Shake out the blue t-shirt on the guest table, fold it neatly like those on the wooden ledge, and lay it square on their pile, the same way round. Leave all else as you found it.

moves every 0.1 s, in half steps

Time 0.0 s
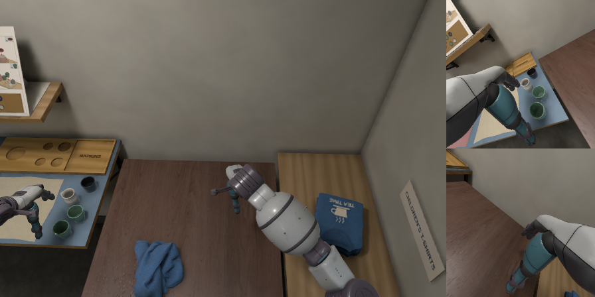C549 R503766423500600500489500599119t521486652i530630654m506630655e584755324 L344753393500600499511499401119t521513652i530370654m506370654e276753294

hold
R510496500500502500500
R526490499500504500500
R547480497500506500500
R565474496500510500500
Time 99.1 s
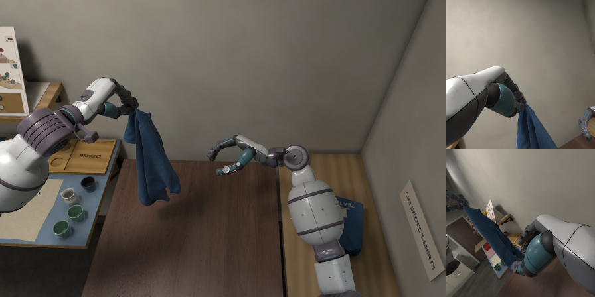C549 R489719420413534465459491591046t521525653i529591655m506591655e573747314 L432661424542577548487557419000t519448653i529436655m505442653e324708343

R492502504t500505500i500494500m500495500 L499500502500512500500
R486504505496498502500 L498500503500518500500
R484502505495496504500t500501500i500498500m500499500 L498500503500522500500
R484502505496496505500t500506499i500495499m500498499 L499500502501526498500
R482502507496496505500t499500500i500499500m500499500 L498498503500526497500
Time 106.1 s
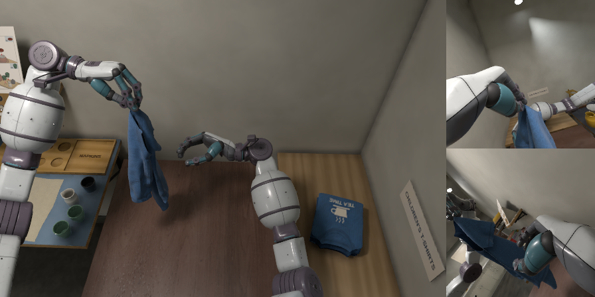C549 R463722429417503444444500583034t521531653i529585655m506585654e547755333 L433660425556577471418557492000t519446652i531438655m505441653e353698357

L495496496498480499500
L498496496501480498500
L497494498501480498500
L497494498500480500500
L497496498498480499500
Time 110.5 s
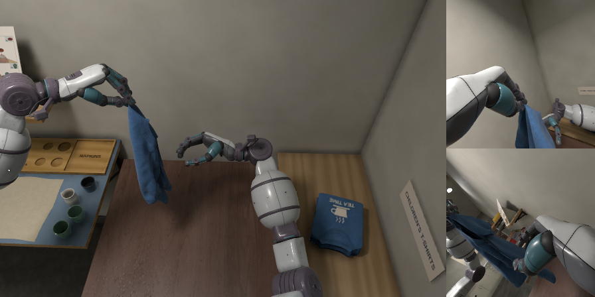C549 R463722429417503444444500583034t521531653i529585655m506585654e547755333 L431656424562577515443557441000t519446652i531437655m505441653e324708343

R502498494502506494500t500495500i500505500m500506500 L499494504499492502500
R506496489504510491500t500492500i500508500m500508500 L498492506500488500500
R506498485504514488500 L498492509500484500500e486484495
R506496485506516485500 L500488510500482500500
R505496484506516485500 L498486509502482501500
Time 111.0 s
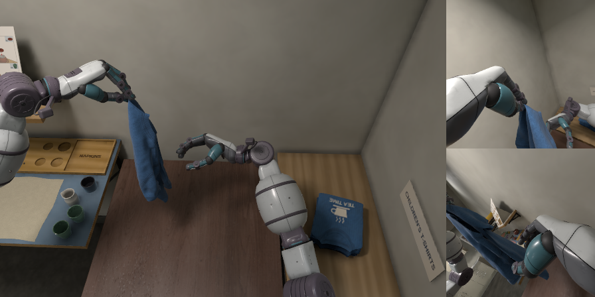C549 R464722427413514454453502588050t521523653i529593655m506593654e554754328 L430653427559577522451557434000t519445652i532437655m505441653e322704343

R506494485505514486500 L497488510502482501500
R506498485505514486500 L496490512500482500500
R505498486505514486500 L499490512500482500500
R505496484505516486500 L499488512500482500500
R505496484505516486500 L500488510500482500500
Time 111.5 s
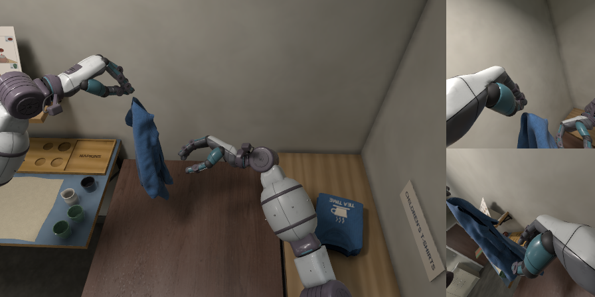C549 R465721423410527466466503594050t521523653i529593655m506593654e565750321 L430651430555577531462557427000t519443651i531438655m505440654e321700343

R505496484506516485500 L498490509500482500500
R505496484506514485500e541470478 L497490510502484501500
R503496485505514486500e541468478 L499488512502484501500
R503496485505514486500 L499488512500482500500t503505502i498498500m501495501
R503496485505514486500 L499490512500482500500
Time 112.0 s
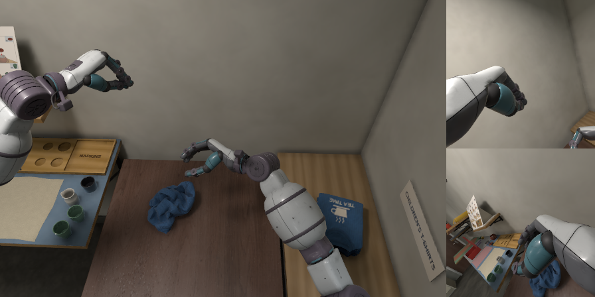C549 R466721420411540479478502598050t521523653i529593655m506593654e575743315 L429648433550577539473557422000t519444652i531436655m505438654e322697344

R506496485508516486500 L499490512500482500500
R503498485505514486500 L499490512500482500500t503499500i499504498m501500500
R502498487504512488500 L498490509502486501500t502499499i500505498m500501499
R502496491503508492500 L500494507502490501500t502501500i500503499m499500500
Lt501504500i500501499m499499500
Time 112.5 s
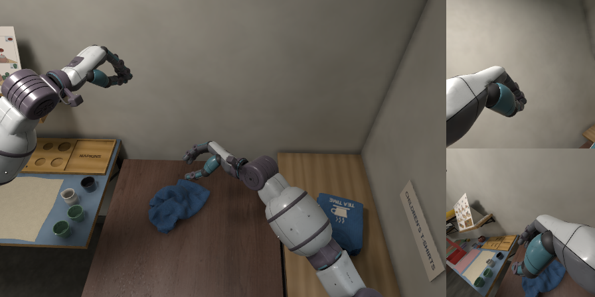C549 R467721417414549490489500599050t521523653i529593655m506593654e581737311 L428646436544577545483557420000t519444651i531435655m505437654e324694345

R501500498501502498500 Li500501500m499498501
L500500500
R500500500
Li500501499
hold
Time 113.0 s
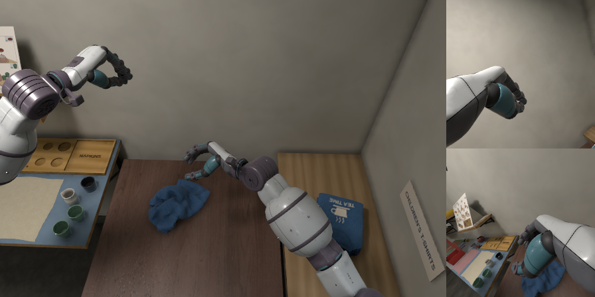C549 R467721417414550491490500599050t521523653i529593655m506593654e582737311 L428646436544577545483557420000t519447651i531435655m504435655e324694345

hold
hold
Lm501501500
hold
Li500501500
Lm500501499
hold
Lt501500500
hold
Lm501501500
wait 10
R497510508502496494500 L492514494497500498500t501502500i500499500m500499499e489506492
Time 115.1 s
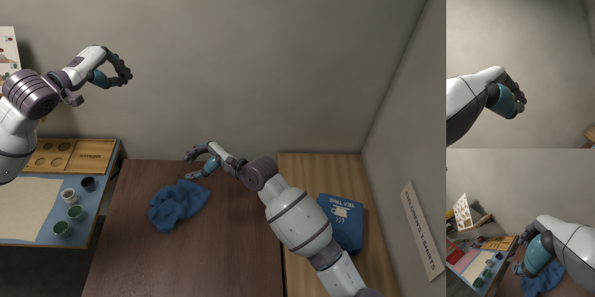C549 R467721417414550491489500599050t521523653i529593655m506593654e582737311 L428646436544577545483557420000t519447651i531435655m506436655e324694345

R494522518506492489500 L485530487494502498500t501513502i501488502m500491501e475514484
R491534533509488484500 L473548480492506497500t501526502i502478502m500477501
R488546541511484478500 L465562477488508496500t501529501i499473500m500473501
R487546545513482475500 L463564473486510495500t500520500i498483499m500481499
R488548543513482475500 L464568471486510495500i498490499m500491499
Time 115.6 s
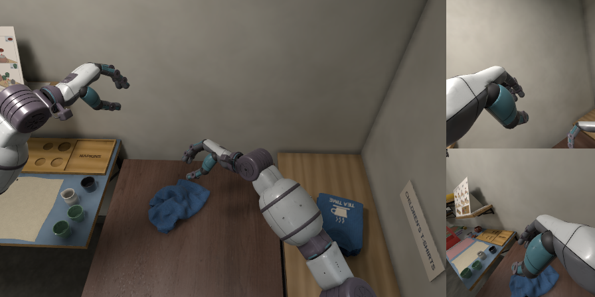C549 R465731425424563486477494597050t521523653i529593655m506593654e575739319 L422658430548579537480551416046t520476653i531409656m506410655e315702339

R489548542513484475500 L465568469486510495500t500502500i499497499
R489548542515484476500 L465568469486508495500t501500500
R488550543515482476500 L465568469486508495500
R488550543513482475500 L465568469486510495500t501499500i500501500e462536454
R488548543513484475500 L465568469485510497500e462532454
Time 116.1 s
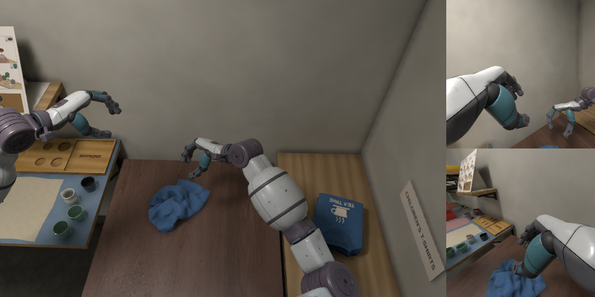C549 R463744436441579483460490591050t521523653i529593655m506593654e564739330 L414676422554580524476542413051t521478653i530406655m506407655e305713329

R489548542513484475500 L464568471485510497500e464532454
R488552541513484475500 L464570471486510495500e467536453
R486548542515482476500 L464566471486510495500
R486550542515482476500 L464568471486508495500
R488550541513482475500 L464568471486508495500
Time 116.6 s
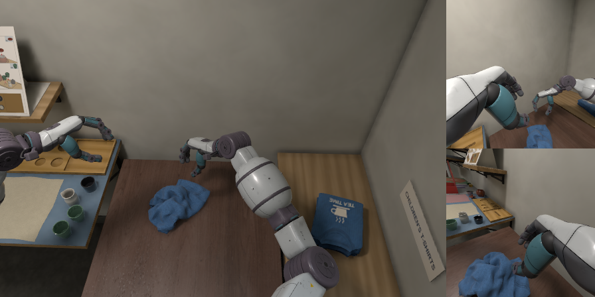C549 R461758447462591485444490582050t521523653i529593655m506593654e553738340 L404693414559580510470533410050t521477653i530407655m506407655e297722317

R488550541513484475500 L467568471486510495500
R489550542515484476500 L465568469485510497500
R488550541516484475500 L465568469485510497500
R488552541515482473500 L464570471486508495500
R488550541513482475500 L466570472486508495500
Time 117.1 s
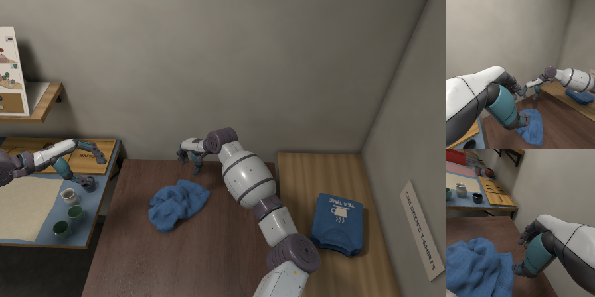C549 R460771458485599492430494571050t521523653i529593655m506593654e542736348 L396711405562578496465524409050t521477653i530407655m506407655e290730304

R487550538514484478500e458488526 L466566472488508496500e480516456
R489540532511486481500 L473554475490508497500
R493528522509490484500 L480540483492506497500
R496514512 L492522491494504498500
L497508498
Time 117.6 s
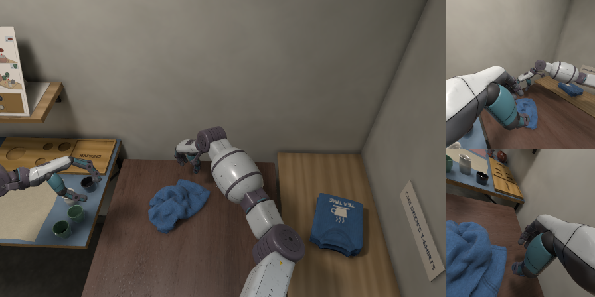C549 R458780465500600499422500563050t521523653i529593655m506593654e533734354 L389723400564575486460517410050t521477653i530407655m506407655e287734296

R502500501503500500500
hold
hold
R513494499499500502500 L511506508500500503500t500499500i500503500m500502500
R529488501498500503500 L529514519502500507500i500502500m500501500
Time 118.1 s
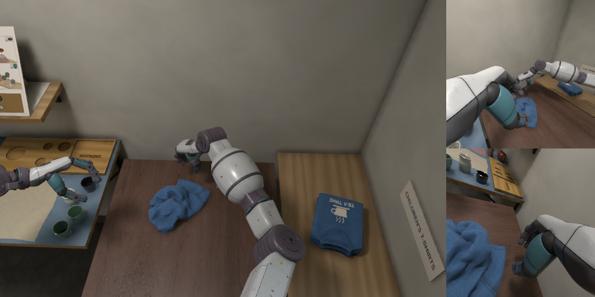C549 R459780465500600500422500563050t521523653i529593655m506593654e534734353 L390723400564576486460517410049t521477653i530408655m506407655e287734297

R550480502498502506500 L549524531503500512500t501493499i500506499m500503499
R563476502498502506500 L562532538504500515500t500499500i500502500m500502500
R567472500497502508500 L566536541504502515500t500499500i500502500m500501500
R563472499495502506500 L565538543505500516500t500493499i500505499m500503499
R563470499495502506500 L564538542505500516500t500500501i500499500m500501500
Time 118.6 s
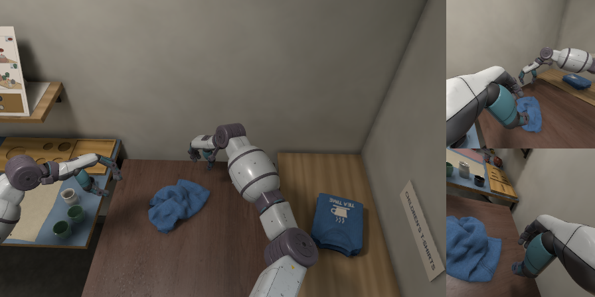C549 R473774465494600498423497564050t521523653i529593655m506593654e542733350 L404732409554583488457515411041t522473653i530413655m506410654e298736310

R562470496497502508500 L562538541505500516500t500500501i500498500
R562472496497502508500e537484487 L563540539505500516500e547498554
R561474495495502506500 L565540540504500518500t500501500e548496553
R562470496496500505500 L563542539505500516500e552498551
R559470494498500506500 L563542539505500516500
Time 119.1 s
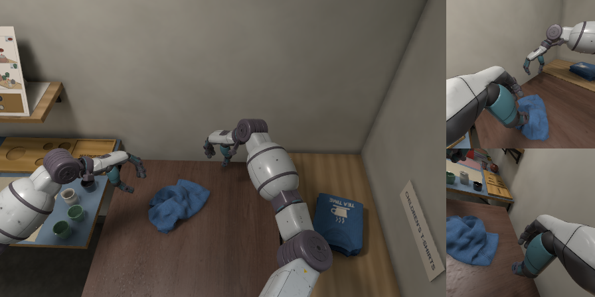C549 R489766464489599495424494565050t521523653i529593655m506593654e550729347 L420742419541591490454511412042t521473653i530411655m506411654e311736324

R556470494497502508500 L562546538505500516500
R556472494495502506500 L562544538505500516500
R556470494495502506500 L560546537505500516500
R553472492497502508500 L561548535505502516500
R554472490497502508500 L561548535505500514500
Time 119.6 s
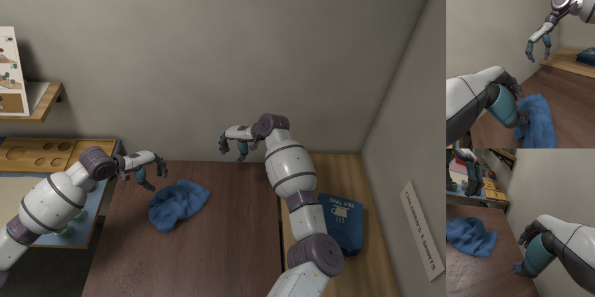C549 R503759462482598493426491566050t521523653i529593655m506593654e557727343 L435755429528596493452508413042t521473653i530411655m506411654e326736335

R554472490497500508500 L559548534505500514500
R551470488497500508500 L558550536503500512500e561500532
R551472488497500508500 L557552534503500512500e562498531
R551472488495500506500 L557554534503500512500e563502529
R551472485495500506500 L557554534504500511500e565504526
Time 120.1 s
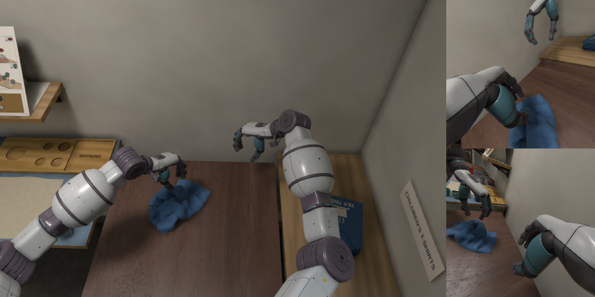C549 R516751459475596491427488567050t521523653i529593655m506593654e562724340 L450768438517599496451504413042t521473653i530411655m506411654e343737343

R549472484497500508500 L557554534504500511500
R547470483497500508500 L556554532504498511500
R546472482497500508500 L555558530503498512500
R547470480497502508500 L553560532503500512500
R546472482497502508500 L553560532503500512500
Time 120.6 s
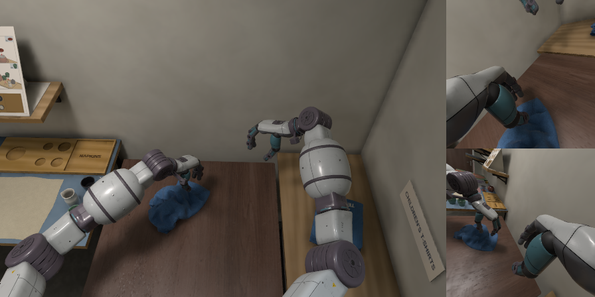C549 R528743454469594489428484568050t521523653i529593655m506593654e567722337 L464782446506600498450501413042t521473653i530411655m506411654e362737349

R543474482497500508500 L553560529503500510500
R536478484495500506500 L545548523504500508500
R525484486496500505500 L533536517502500507500
R510490493e508490496 L516520509
R502496497
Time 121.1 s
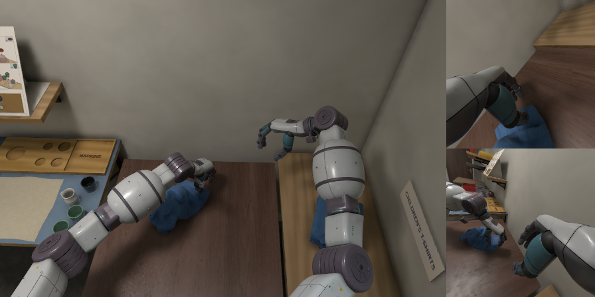C549 R536738450464592487429482568050t521523653i529593655m506593654e571720334 L474793451499600499450499413042t521473653i530411655m506411654e377737350

hold
hold
L485500507500498500500
L469500515500494500500e480496500
L449500522500490500500e472494501
